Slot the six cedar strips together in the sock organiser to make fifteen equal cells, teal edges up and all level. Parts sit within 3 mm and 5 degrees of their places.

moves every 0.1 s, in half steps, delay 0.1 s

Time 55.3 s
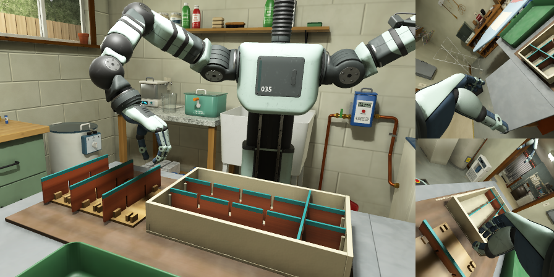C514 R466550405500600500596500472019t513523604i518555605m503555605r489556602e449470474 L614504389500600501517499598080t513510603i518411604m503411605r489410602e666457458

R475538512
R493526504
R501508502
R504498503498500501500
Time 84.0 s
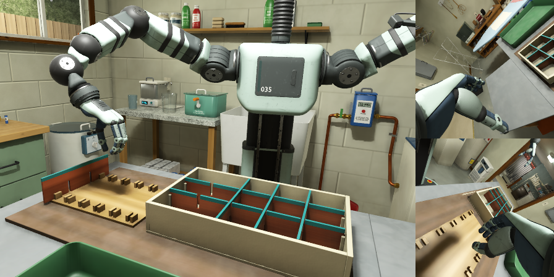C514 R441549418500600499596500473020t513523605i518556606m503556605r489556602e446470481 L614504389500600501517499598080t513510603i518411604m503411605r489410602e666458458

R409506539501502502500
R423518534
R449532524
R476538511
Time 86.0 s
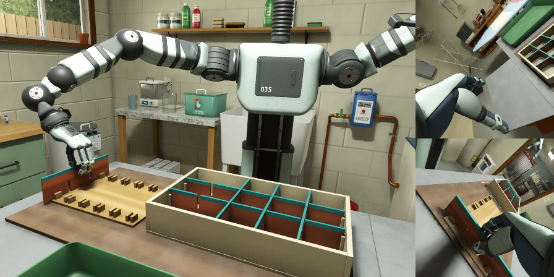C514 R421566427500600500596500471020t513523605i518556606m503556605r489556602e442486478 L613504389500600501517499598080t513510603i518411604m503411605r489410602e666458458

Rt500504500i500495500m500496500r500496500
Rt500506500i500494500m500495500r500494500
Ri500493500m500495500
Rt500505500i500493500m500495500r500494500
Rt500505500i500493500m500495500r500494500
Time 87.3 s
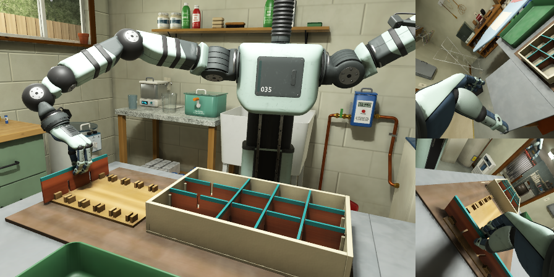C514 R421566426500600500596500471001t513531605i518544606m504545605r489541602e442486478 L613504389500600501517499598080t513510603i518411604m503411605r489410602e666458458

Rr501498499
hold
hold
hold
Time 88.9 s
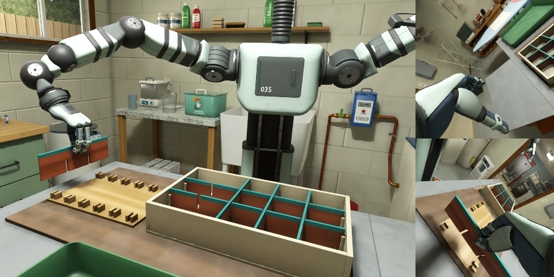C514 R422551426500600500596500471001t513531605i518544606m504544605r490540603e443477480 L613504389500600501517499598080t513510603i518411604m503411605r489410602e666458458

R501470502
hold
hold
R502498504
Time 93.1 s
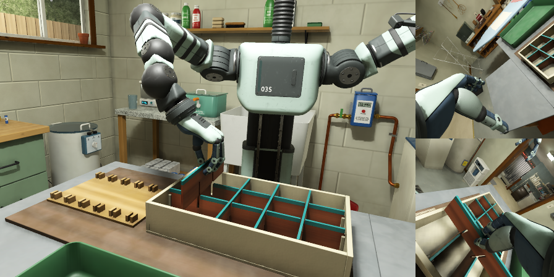C514 R501552395503600504596498473001t513531605i518544606m504544605r490540603e459472459 L614504389500600501517499598080t513510603i518411604m503411605r489410602e666457458

R500506504495500503500
R501506506495500503500
R500504504496500500500
R499502503
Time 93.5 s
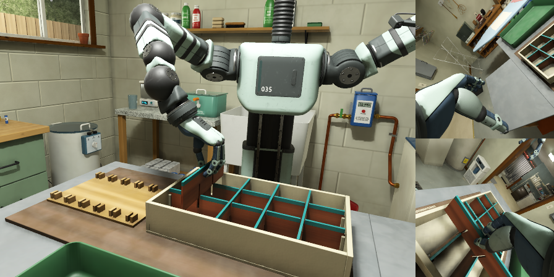C514 R501553395502600500596498473001t513531605i518544606m504544605r490540603e458472460 L614504389500600501517499598080t513510603i518411604m503411605r489410602e666457458

R499500503498500501500
hold
hold
R502508504
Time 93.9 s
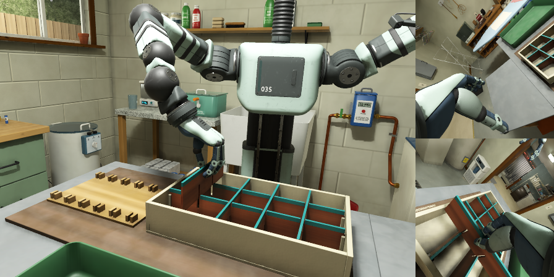C514 R501553395501600500596499473001t513531605i518544606m504544605r490540603e458472460 L614504389500600501517499598080t513510603i518411604m503411605r489410602e666457458

R502518504
R501524502
R501524502
R499522503
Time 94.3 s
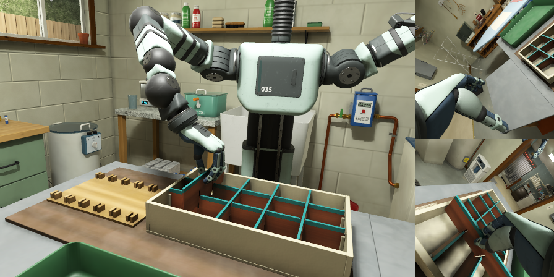C514 R502557395501600500596499473001t513531605i518544606m504544605r490540603e458474459 L614504389500600501517499598080t513510603i518411604m503411605r489410602e666457458

R499522503
R499524503
R501526502
R501526502
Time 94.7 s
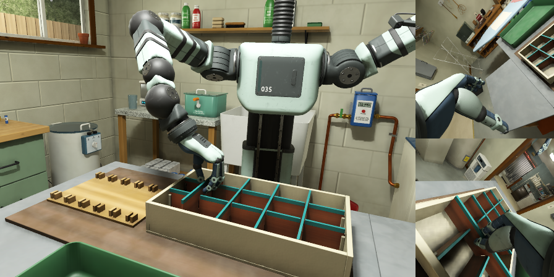C514 R501563395501600500596499473001t513531605i518544606m504544605r490540603e459477458 L614504389500600501517499598080t513510603i518411604m503411605r489410602e666457458

R499522503
R499512503
hold
hold
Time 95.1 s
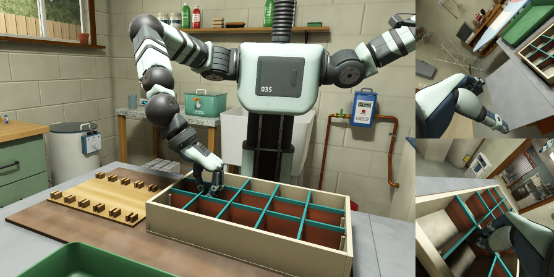C514 R502566395501600500596499473001t513531605i518544606m504544605r490540603e459479456 L614504389500600501517499598080t513510603i518411604m503411605r489410602e666457458

Rt500503499i500498499r500499499
Rt501500500i500501500r500499500
Rt500499500m500501500r500501500
hold
Rt500499500i500502501m500502500r500502500
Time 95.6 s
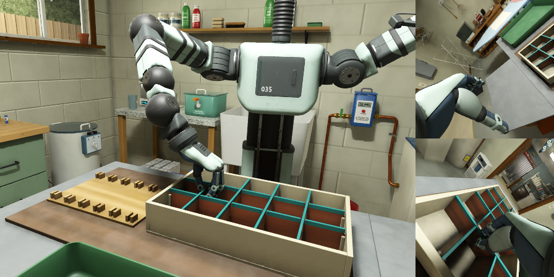C514 R502566395501600500596499473002t513529605i517544606m504544605r489540603e459479456 L614504389500600501517499598080t513510603i518411604m503411605r489410602e666457458

Ri500503501m500502500r500502500
Rt500496499i500508500m500505500r500506500
Rt500495500i500511500m500506501r501507500
Rt500497500r500509500
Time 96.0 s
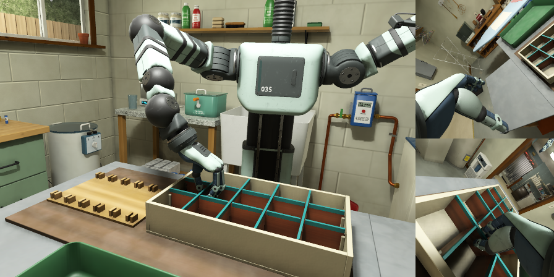C514 R501567395501600500596499473008t513527605i517548606m504548605r490544603e459479456 L614504389500600501517499598080t513510603i518411604m503411605r489410602e666457458

Rt499500500i500504499m500503500r500507500
Ri500499499m500502500r500505500
Rr500503500
hold
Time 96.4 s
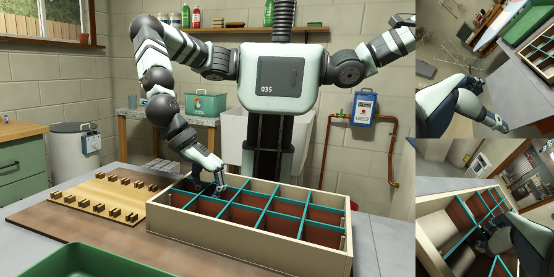C514 R502567395501600500596499473014t512526605i517553605m504552605r490553603e459479456 L614504389500600501517499598080t513510603i518411604m503411605r489410602e666457458

hold
R501480502t500497500i500503500m500503500r500503500
R501458502t500499500i500501500m500502500r500501500
R499438503t500495500i500505500m500505500r500505500
R497426506t500493500i500507500m500507500r500507500e494468522
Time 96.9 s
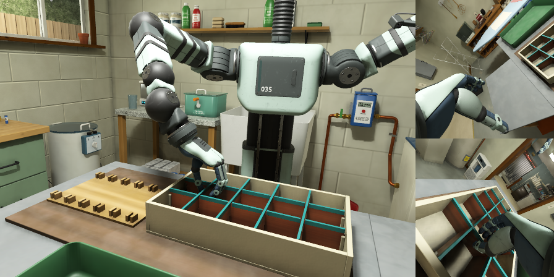C514 R502562395501600500596499473017t512524605i517554605m504554605r490555603e459477458 L614504389500600501517499598080t513510603i518411604m503411605r489410602e666457458

R489416517t500490500i500510500m500510500r500509500
R478412530t500489500i500511500m500511500r500510500
R464418547t501488500i500511500m500511500r500511500
R455432559t501488500i500511500m500511500r500512500
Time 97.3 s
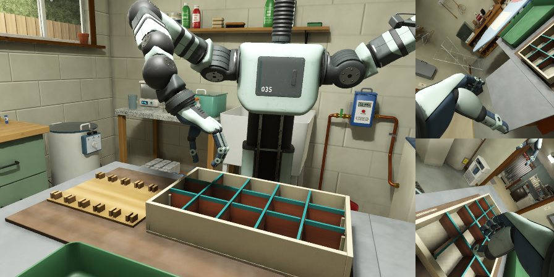C514 R499545398501600499596499473035t512515605i518564605m504564605r490564603e456468465 L614504389500600501517499598080t513510603i518411604m503411605r489410602e666457458

R448440567i500508500m500508500
R446446568i500505500m500505500
R450452566
R457458558501498502500t500499500
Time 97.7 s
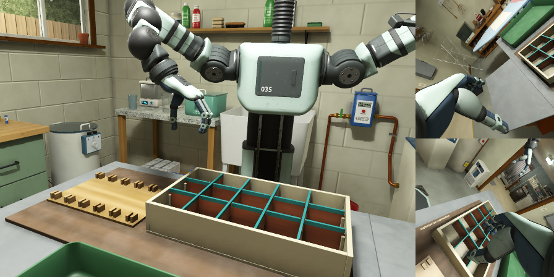C514 R487530413502600499596498473058t513504605i518575605m503575605r490575603e448461486 L614504389500600501517499598080t513510603i518411604m503411605r489410602e666457458

R469468542
R480478529
R488490516
hold
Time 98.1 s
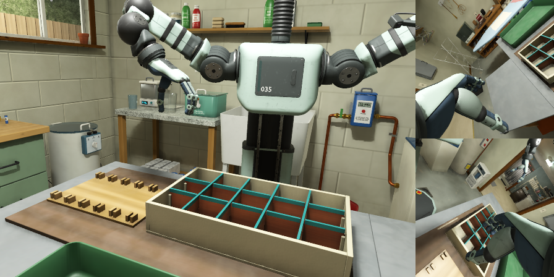C514 R481525421501600499596499473059t513503605i518575605m503575605r490575603e447460493 L614504390500600501517499598080t513510603i518411604m503411605r489410602e666457458

hold
R501498502
hold
hold
hold
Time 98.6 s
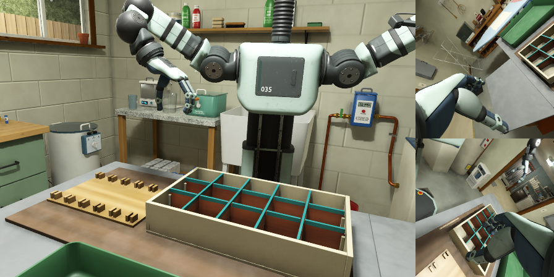C514 R481524422501600500596499473059t513503605i518575605m503575605r490575603e447460494 L614504389500600501517499598080t513510603i518411604m503411605r489410602e666457458

R503498501
hold
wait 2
R500500504
hold
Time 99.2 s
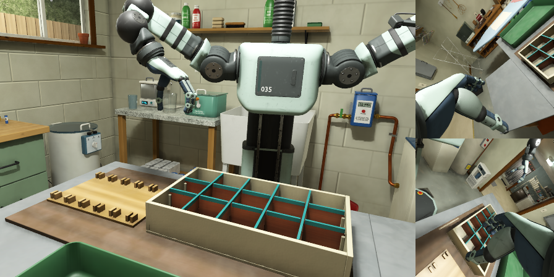C514 R481524422501600500596499473059t513503605i518575605m503575605r490575603e447459494 L614504389500600501517499598080t513510603i518411604m503411605r489410602e666457458

hold
R501498502
hold
hold
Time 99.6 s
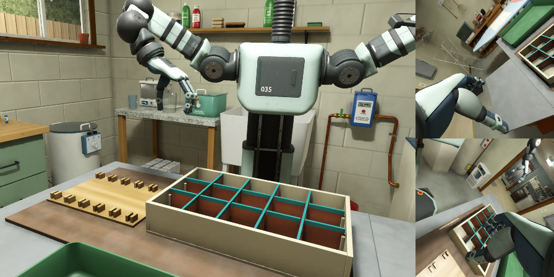C514 R481524422501600500596499473059t513503605i518575605m503575605r490575603e447459494 L614504389500600501517499598080t513510603i518411604m503411605r489410602e666457458

hold
hold
hold
hold
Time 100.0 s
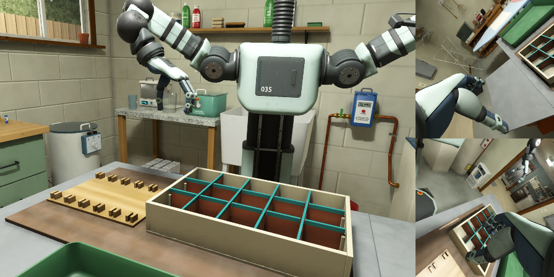C514 R481524422501600500596499473059t513503605i518575605m503575605r490575603e447459494 L614504389500600501517499598080t513510603i518411604m503411605r489410602e666457458

done
